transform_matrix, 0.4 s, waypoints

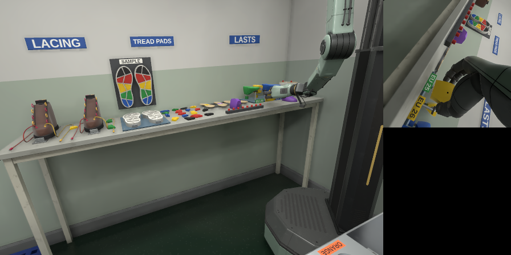R 292 -327 887, 35 -92 -20, 94 35 3, 58, tips 19 16 149, 31 92 150, 8 93 150, -14 50 71. Base. Camera 292 1084 1111, 38 -87 -31, -92 -38 -7
matrix: -0.040 0.937 0.346 0.292 0.197 0.347 -0.917 -0.327 -0.980 0.031 -0.199 0.887; gripper: 0.058; thumb: 0.019 0.016 0.149; index: 0.031 0.092 0.150; middle: 0.008 0.093 0.150; ring: -0.014 0.050 0.071
base: 0.000 0.000 0.000

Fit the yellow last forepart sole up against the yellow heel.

matrix: -0.291 0.763 0.577 0.298 -0.109 0.572 -0.813 -0.349 -0.950 -0.299 -0.084 0.910; gripper: 0.043; thumb: 0.022 0.055 0.140; index: 0.029 0.072 0.146; middle: 0.007 0.073 0.145; ring: -0.014 0.051 0.068
